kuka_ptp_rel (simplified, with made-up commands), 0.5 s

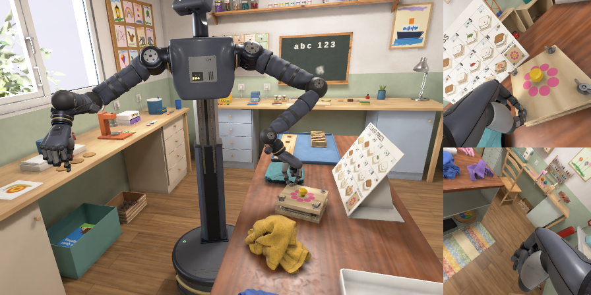R joints 27 57 -17 91 53 -67 11, 578 -445 294, 0 -1 -100, 100 0 0, 0, tips 21 44 80, 17 48 125, 6 43 74, -10 40 66, -22 39 60. L joints 42 58 -97 111 18 -87 143, 357 348 73, 0 0 -100, -40 -92 0, 3, tips 15 -33 125, 16 -60 126, 6 -43 75, -10 -40 66, -21 -39 60. Torso joints 884. Base. Camera 1413 5 629, -94 4 -34, 6 100 -5

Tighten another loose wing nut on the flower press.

R: PTP_REL {A1 0.09, A2 -0.06, A3 -0.04, A4 -0.14, A5 0.00, A6 0.00, A7 -0.08}
L: PTP_REL {A1 0.32, A2 4.81, A3 -4.02, A4 2.66, A5 -10.75, A6 10.72, A7 -11.30}
L: GRIP(0.2)
L: SET_thumb({thumb_x -0.7, thumb_y -1.2, thumb_z 0.4})
L: SET_index({index_x -0.1, index_y 2.3, index_z 0.0})
